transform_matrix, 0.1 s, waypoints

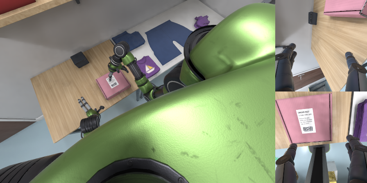R 439 -100 999, 1 0 -100, -2 -100 0, 126, tips 0 -75 145, 12 74 146, -12 74 146. L 365 197 971, 88 12 -45, -45 -7 -89, 126, tips 0 76 145, 12 -74 146, -12 -74 146. Base. Camera 75 -29 1630, 26 -18 -95, -56 -83 0
right matrix: 1.000 -0.018 0.006 0.439 -0.018 -1.000 0.000 -0.100 0.006 0.000 -1.000 0.999; gripper: 0.126; thumb: 0.000 -0.075 0.145; index: 0.012 0.074 0.146; middle: -0.012 0.074 0.146
left matrix: 0.135 -0.447 0.885 0.365 -0.991 -0.067 0.117 0.197 0.007 -0.892 -0.452 0.971; gripper: 0.126; thumb: 0.000 0.076 0.145; index: 0.012 -0.074 0.146; middle: -0.012 -0.074 0.146
base: 0.000 0.000 0.000

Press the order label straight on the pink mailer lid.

done
